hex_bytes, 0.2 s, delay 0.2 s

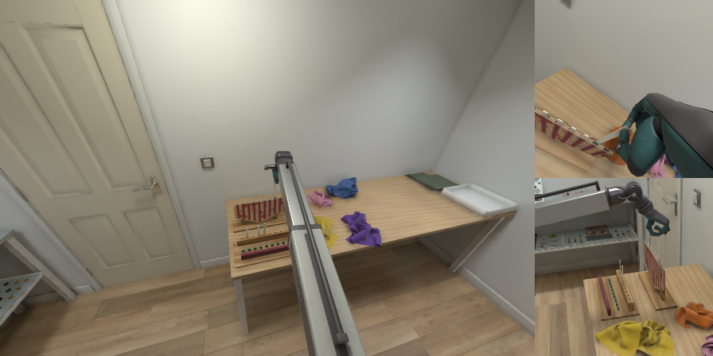R 52 577 906, 2 100 -7, -14 7 99, 0, tips 17 41 103, 20 52 102, 7 33 70, -8 29 64, -17 31 56. Base. Camera 1694, 0 51 86, 100 0 0

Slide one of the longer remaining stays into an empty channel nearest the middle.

7F87FE83A800800800FFA800800800800800800800800800800800800800800800800800800
